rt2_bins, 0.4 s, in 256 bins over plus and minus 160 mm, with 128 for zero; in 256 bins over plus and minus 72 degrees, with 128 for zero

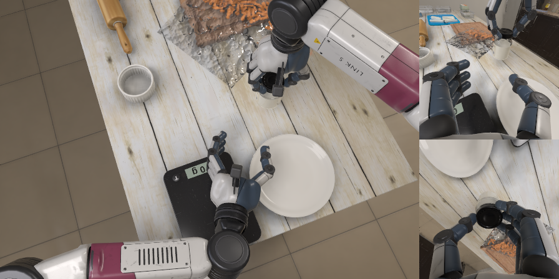R 697 -220 157, 0 0 -100, 45 89 0, 43, tips 0 -30 144, 23 20 146, 0 30 146, -23 20 146. L 586 -105 126, 80 -48 -35, -51 -86 0, 73, tips 0 47 145, 23 -43 147, 0 -43 147, -23 -43 147. Camera 407 28 830, 30 -10 -95, -35 -94 -1

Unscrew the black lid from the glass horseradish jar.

0 116 167 131 128 128 132 198 128 128 128 128 128 128 128 128 128 128 128 128 166 105 117 122 117 128 120 128 128 128 128 126 128 128 126 128 128 126 128
